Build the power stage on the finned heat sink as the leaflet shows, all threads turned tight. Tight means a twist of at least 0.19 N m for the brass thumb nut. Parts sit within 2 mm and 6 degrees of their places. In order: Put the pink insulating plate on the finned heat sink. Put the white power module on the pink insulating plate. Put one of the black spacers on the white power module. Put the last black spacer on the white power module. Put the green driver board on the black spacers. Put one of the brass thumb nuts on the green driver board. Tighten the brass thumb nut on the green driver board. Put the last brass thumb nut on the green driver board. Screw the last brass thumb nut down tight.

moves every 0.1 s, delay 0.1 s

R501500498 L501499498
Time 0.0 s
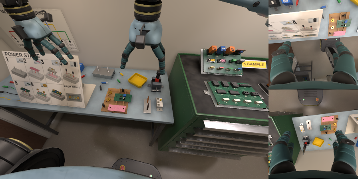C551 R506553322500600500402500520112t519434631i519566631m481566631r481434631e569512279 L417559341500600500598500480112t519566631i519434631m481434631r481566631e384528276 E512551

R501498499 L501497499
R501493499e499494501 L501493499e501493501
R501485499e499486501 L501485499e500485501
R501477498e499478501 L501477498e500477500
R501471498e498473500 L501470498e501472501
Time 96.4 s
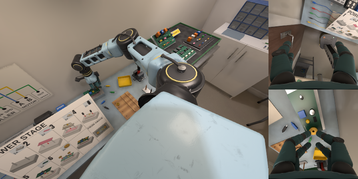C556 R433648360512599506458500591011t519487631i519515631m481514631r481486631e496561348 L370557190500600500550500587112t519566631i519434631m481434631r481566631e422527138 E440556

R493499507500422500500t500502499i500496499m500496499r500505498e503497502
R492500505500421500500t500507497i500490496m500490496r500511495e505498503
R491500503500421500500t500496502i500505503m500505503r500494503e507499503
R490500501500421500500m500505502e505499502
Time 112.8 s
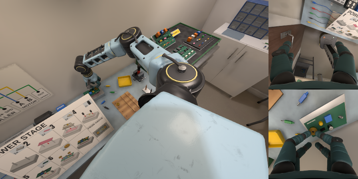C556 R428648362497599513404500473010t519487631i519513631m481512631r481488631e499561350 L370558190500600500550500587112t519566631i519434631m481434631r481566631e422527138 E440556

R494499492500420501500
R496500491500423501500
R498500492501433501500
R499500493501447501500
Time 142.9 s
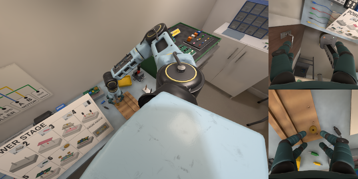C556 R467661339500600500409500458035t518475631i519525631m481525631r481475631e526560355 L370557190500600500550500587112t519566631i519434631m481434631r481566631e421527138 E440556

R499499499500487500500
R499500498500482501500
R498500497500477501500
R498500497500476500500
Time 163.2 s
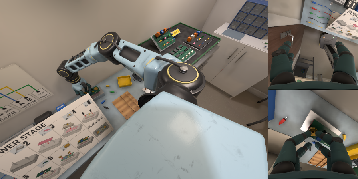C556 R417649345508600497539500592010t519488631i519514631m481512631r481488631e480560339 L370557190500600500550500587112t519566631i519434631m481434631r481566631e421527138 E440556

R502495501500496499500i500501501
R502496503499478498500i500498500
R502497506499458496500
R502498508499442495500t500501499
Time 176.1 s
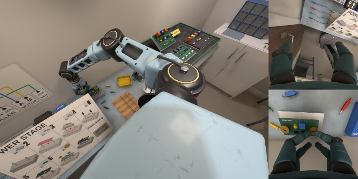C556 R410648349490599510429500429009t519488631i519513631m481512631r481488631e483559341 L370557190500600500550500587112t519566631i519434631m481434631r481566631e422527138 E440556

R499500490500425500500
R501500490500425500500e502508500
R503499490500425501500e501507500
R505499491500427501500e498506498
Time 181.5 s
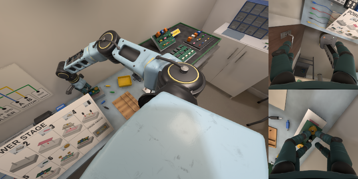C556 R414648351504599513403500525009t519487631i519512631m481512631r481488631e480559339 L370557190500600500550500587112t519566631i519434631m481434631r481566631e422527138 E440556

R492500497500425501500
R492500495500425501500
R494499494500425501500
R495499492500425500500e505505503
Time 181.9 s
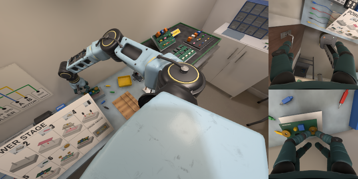C556 R410648350493599511416500446009t519487631i519512631m481512631r481488631e483558341 L370557190500600500550500587112t519566631i519434631m481434631r481566631e422527138 E440556

R497499491500425500500e504505502
R498500490500425500500e502506500
R500500490500425501500e502508500
R503499490500425501500e502508500
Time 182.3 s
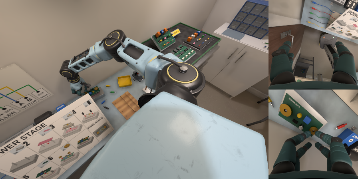C556 R409648347487599502484500401009t519487631i519512631m481512631r481488631e485560342 L370557190500600500550500587112t519566631i519434631m481434631r481566631e422527138 E440556

R505499490500427501500e500508498
R506499492500437501500
R505500494500450501500
R505503497500468500500
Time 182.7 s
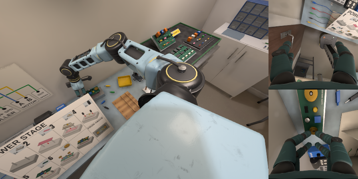C556 R409648344489599492559500419009t519487631i519512631m481512631r481488631e485562342 L370557190500600500550500587112t519566631i519434631m481434631r481566631e422527138 E440556

R503506498500485500500
R501505500500504500500
R499504502500522500500i500501500
R497503505500542500500e499498500
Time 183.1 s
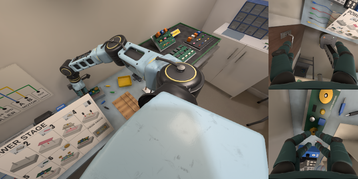C556 R410649343491599489577500436008t519487631i519512631m481512631r481488631e485564342 L370558190500600500550500587112t519566631i519434631m481434631r481566631e422527138 E440556

R496503507500558500500e498495500
R497503509500569501500e500493502
R498502510500573501500i500502502e497492500
R500502510500575501500i500502502
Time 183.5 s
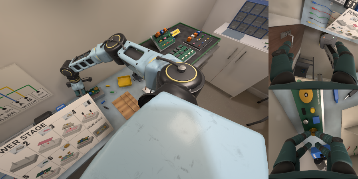C556 R408649345488599496533500406008t519487631i519512630m481512631r481488631e484562342 L370557190500600500550500587112t519566631i519434631m481434631r481566631e421527138 E440556

R502502511500576501500
R504503510501576501500i500503502
R506502510501576501500e493496495
R508502509501576501500i500504503e491497494
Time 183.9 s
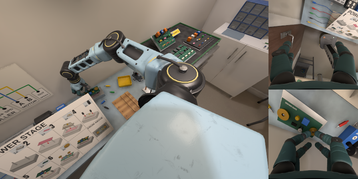C556 R409649348489599506454500411007t519487631i519511630m481512631r481488631e484560342 L370557190500600500550500587112t519566631i519434631m481434631r481566631e421527139 E440556

R510502508501576500500i500505503e490498492
R511502505501576500500i500506503e489499491
R512503503501576500500
R512503501501576500500i500507503
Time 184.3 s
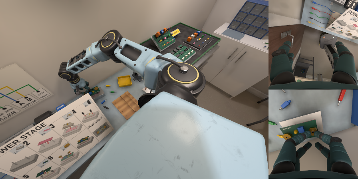C556 R411649351497599512403500474007t519487631i519510630m481512631r481488631e481559340 L370557190500600500550500587112t519566631i519434631m481434631r481566631e421527139 E440556

R512503499501577500500i500508503
R511502497501577500500e490505492
R510502495501576499500i500509503e490504491
R508502493501576499500i500510503
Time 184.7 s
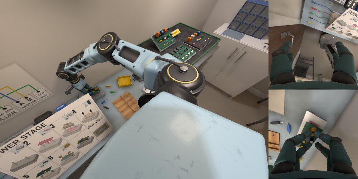C556 R415649350507599511416500554006t519487631i519510630m481512631r481488631e479560338 L370558190500600500550500587112t519566631i519434631m481434631r481566631e421527139 E440556

R507502492501576499500
R505502490500576501500i500502500
R504502489500574504500i500496499e505500505
R502502491501565505500i500495498e507497507
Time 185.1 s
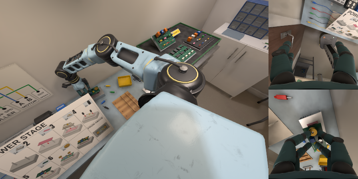C556 R417650347513599502483500599015t518487631i519518633m481512631r481488631e478561336 L370557190500600500550500587112t519566631i519434631m481434631r481566631e422527138 E440556

R500501493501552505500e507495507
R500498496501533503500i500497499
R500496498i500497499
R501495499i500497499
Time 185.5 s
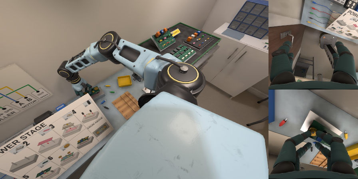C556 R417650344508600496543500590010t518488631i519514631m481512631r481488631e480559339 L370557190500600500550500587112t519566631i519434631m481434631r481566631e421527138 E440556

R502496500500503500500i500499499
hold
Ri500501500
hold
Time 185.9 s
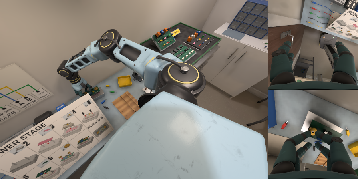C556 R417649344507600496548500587009t519487631i519512630m481512631r481488631e481558339 L370557190500600500550500587112t519566631i519434631m481434631r481566631e422527138 E440556

hold
R501500501499488499500
R502499503499474498500
R502499506499454496500
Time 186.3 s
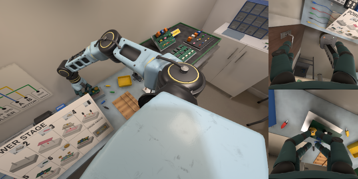C556 R417649344508600496543500590009t519487631i519513631m481512631r481488631e481559339 L370557190500600500550500587112t519566631i519434631m481434631r481566631e422527138 E440556

R502498509499439495500e490504489
R501499510500429496500e490501491
R499499510500424498500
R497499510500422499500
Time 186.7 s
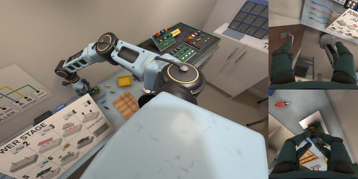C556 R417649347513599503479500598009t519487631i519513631m481512631r481488631e479560337 L370557190500600500550500587112t519566631i519434631m481434631r481566631e422527138 E440556

R495499509500422500500
R494499507500422500500e503498504
R493500506501422500500e505497505
R491500503501421500500e505498505
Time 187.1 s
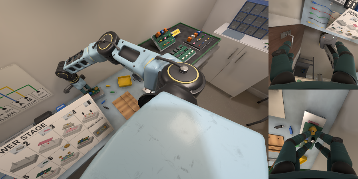C556 R415649350507599512412500548009t519487631i519513631m481512631r481488631e480559338 L370557190500600500550500587112t519566631i519434631m481434631r481566631e422527138 E440556

R490499501500421500500e505499505
R490499498500421500500e508501506
R491499496500422500500e509503506
R493500494500422500500e507504505
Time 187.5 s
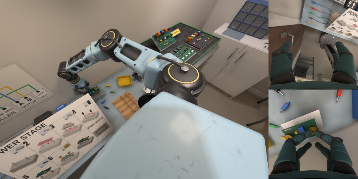C556 R411648350495599513407500463009t519487631i519513631m481512631r481488631e482558340 L370557190500600500550500587112t519566631i519434631m481434631r481566631e422527138 E440556

R495500493500422500500e506504504
R496499491500421501500
R498499490500421501500
R500499489500421501500
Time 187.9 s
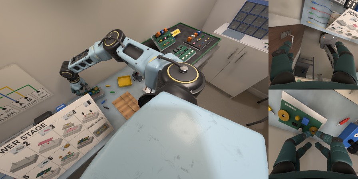C556 R409649348487599505468500405009t519487631i519513631m481512631r481488631e484559342 L370558190500600500550500587112t519566631i519434631m481434631r481566631e422527138 E440556

R502499489500421500500e502510499
R505500490500422500500e498508497
R507500491500424500500e497507496
R507500493499433500500e495506494
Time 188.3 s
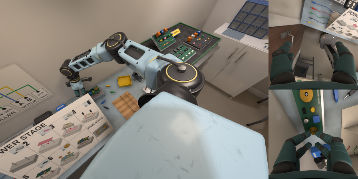C556 R409648344489599493551500414009t519487631i519513631m481512631r481488631e486562342 L370557190500600500550500587112t519566631i519434631m481434631r481566631e422527138 E440556

R507500495500447500500
R505500496502466499500
R503500497505482498500
R502500498505493498500
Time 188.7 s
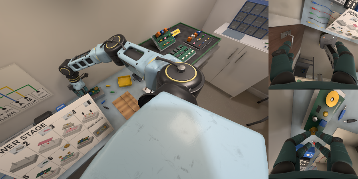C556 R411649342494599489589500454009t519487631i519513631m481512631r481488631e485564341 L370557190500600500550500587112t519566631i519434631m481434631r481566631e422527138 E440556

hold
hold
hold
hold
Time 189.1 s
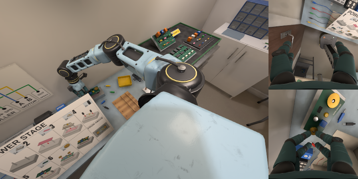C556 R411649342496600493591500458009t519487631i519513631m481512631r481488631e483563340 L370557190500600500550500587112t519566631i519434631m481434631r481566631e422527138 E440556

hold
hold
R502499500
R502499499
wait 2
R502501500
R502503500
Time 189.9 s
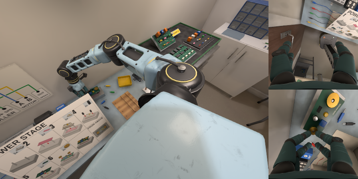C556 R411649342496600493591500457009t519487631i519513631m481512631r481488631e484563340 L370557190500600500550500587112t519566631i519434631m481434631r481566631e422527138 E440556

R502505500
R502506500t500505500i500496500m500496500r500505500
R501507500
R502508500m500496500
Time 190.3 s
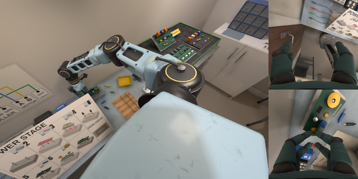C556 R411650342496600493590501457008t519488631i519512631m481511631r481489631e483564340 L370557190500600500550500587112t519566631i519434631m481434631r481566631e422527138 E440556

R502509500500499499500t500505500i500501500m500496500r500505500
Rt500506500m500496500r500504500
Rt500501499i500499500m500498500r500502500
Rt500511494i500482492m500485492r500515491
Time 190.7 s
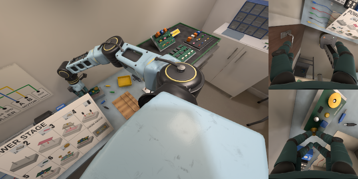C556 R410650343496600494591501458007t519491632i519514631m481508631r481494631e482564340 L370558190500600500550500587112t519566631i519434631m481434631r481566631e421527139 E440556

R504509499t500520488i500466481m500471480r500530479
Rt500528482i500458470m500462469r500538468
hold
Rm500464470r500536470
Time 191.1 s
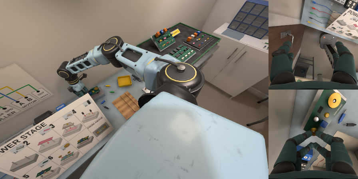C556 R410650343497600494591500458007t519490631i519513631m481505630r481496630e482564340 L370557190500600500550500587112t519566631i519434631m481434631r481566631e421527139 E440556

R503509500499501500500
R503509500499506500500
R502509501498512500500
R501509501498521500500
R500509502498528501500
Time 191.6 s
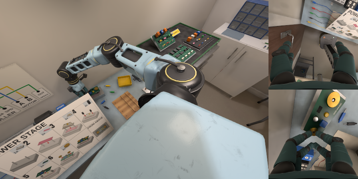C556 R410650343497600495589500454007t519490631i519513631m481505630r481496630e482564340 L370557190500600500550500587112t519566631i519434631m481434631r481566631e421527139 E440556

R499509503499533501500e500502499
R499509503499536500500e497501497
R499509504499536500500
R500509504499537500500
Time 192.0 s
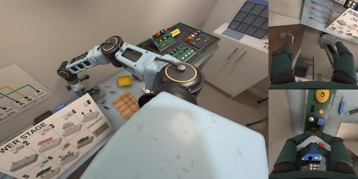C556 R409650344494600496569501428007t519490631i519513631m481505630r481496630e481564340 L370557190500600500550500587112t519566631i519434631m481434631r481566631e421527139 E440556

R500509504499536501500
R501509504499537501500
R501509504499537501500
R501509505499537501500
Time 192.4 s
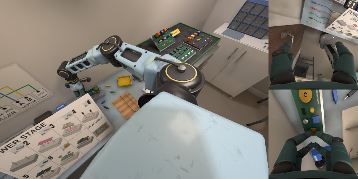C556 R408650345493600498535501406007t519490631i519513631m481505630r481496630e481564339 L370557190500600500550500587112t519566631i519434631m481434631r481566631e421527139 E440556

R502509505499536501500e499501499
R502509504499536501500e497499498
R503509504499536501500e498501499
R503509504499536501500e499502499
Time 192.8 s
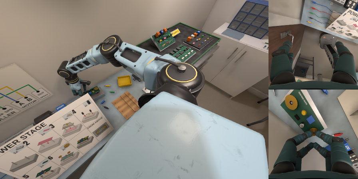C556 R408650347493600501496501400007t519490631i519513631m481505630r481496630e480563339 L370557190500600500550500587112t519566631i519434631m481434631r481566631e421527139 E440556

R503509503500531501500
R503509502500525501500
R502509501500516501500
hold
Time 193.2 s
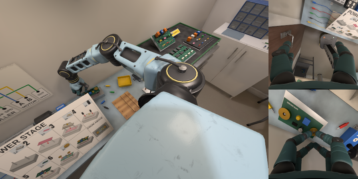C556 R408650349493600503462501407007t519490631i519513630m481505630r481496630e480562339 L370557190500600500550500587112t519566631i519434631m481434631r481566631e421527139 E440556

hold
hold
hold
R502509500500506501500
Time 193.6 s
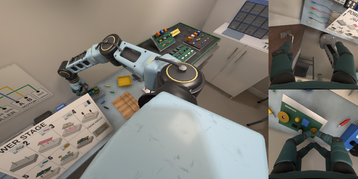C556 R408650349493600504456500410007t519490631i519513631m481505630r481496630e480562339 L370557190500600500550500587112t519566631i519434631m481434631r481566631e421526139 E440556

R502509501500511501500
R503509501500519501500
R503509502500525500500
R504509502500529500500
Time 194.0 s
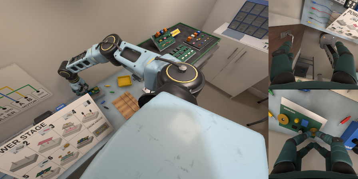C556 R408650349494600504447500415007t519490631i519513631m481505630r481496630e480562339 L370557190500600500550500587112t519566631i519434631m481434631r481566631e421526139 E440556

R504509503500531501500
R505509502500532501500e498501499
R505509502500533501500e497499498
R505509502500533501500e497499498
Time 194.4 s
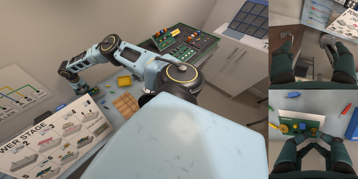C556 R409650350496600506423500436007t518490631i519513631m481505630r481496630e480562339 L370557190500600500550500587112t519566631i519434631m481434631r481566631e421526139 E440556

R505509502500533501500e499502499
R505509501501532500500
R505509501501532500500
R504509501501528500500
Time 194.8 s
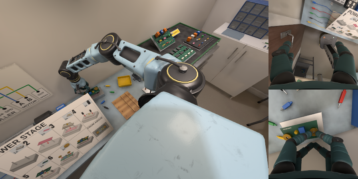C556 R411650351498600507406500467007t518490631i519513631m481505630r481496630e480561339 L370557190500600500550500587112t519566631i519434631m481434631r481566631e420526139 E440556

R504509501501522501500
R503509501501515501500
hold
hold
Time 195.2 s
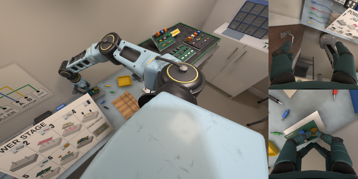C556 R412650351499600507400500491007t517490631i519513631m481505630r481496630e480561340 L370557190500600500550500587112t519566631i519434631m481434631r481566631e420526139 E440556

hold
hold
hold
R501505501501498500500t501526484i500461474m500467474r500533474
R501502500501496500500t501515492i500476487m500482488r500517488
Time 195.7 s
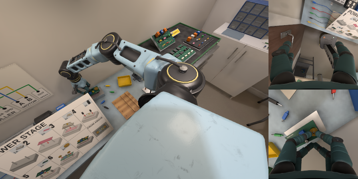C556 R412650351499600507400500494007t517490631i519513631m481505630r481496630e480561340 L370557190500600500550500587112t519566631i519434631m481434631r481566631e421526139 E440556

R501498500501496500500t501500499i500495498m500503499r500496499
R501495500501497500500t501494500i500503500m500511501r500488501
R500494500500494500500t501494501i500504501
R499494500500487500500t501494501i500505501
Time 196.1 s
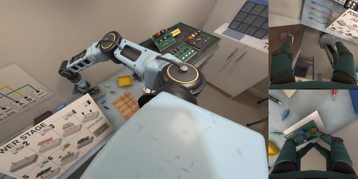C556 R413650351499600508400500490008t518488630i519512630m481508629r481492629e482560340 L370557190500600500550500587112t519566631i519434631m481434631r481566631e422526138 E440556

R498497499500474500500t500498501i500503501
R496499498500462500500i500501500e496501497
R495500497500454500500
R494500496500450500500
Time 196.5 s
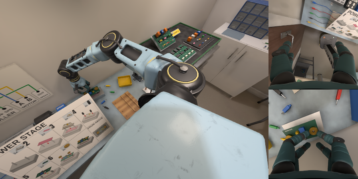C556 R412648350498600507406500467017t519483631i519516631m481516631r481484631e482560340 L370557190500600500550500587112t519566631i519434631m481434631r481566631e422527138 E440556

R495500495500448500500
R496500495500449501500t500504499i500496500m500497500r500503500
R498499495500456501500t500507497i500490497m500491497r500509497
R499500496500465501500t500503500i500497500m500497500r500503500e498500499
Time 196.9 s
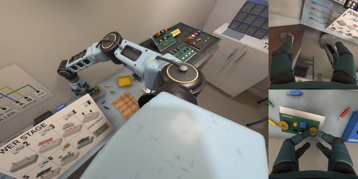C556 R410649349494600505437500422016t518484631i519516631m481516631r481484631e482561340 L370557190500600500550500587112t519566631i519434631m481434631r481566631e422527138 E440556

R500500497500478500500t500508498i500489496m500489496r500511496e498500498
R500500498500488500500t500498501i500502501m500502501r500498501
Rt500506497i500490496m500490496r500510496
Rt500496501i500505502m500505502r500495502
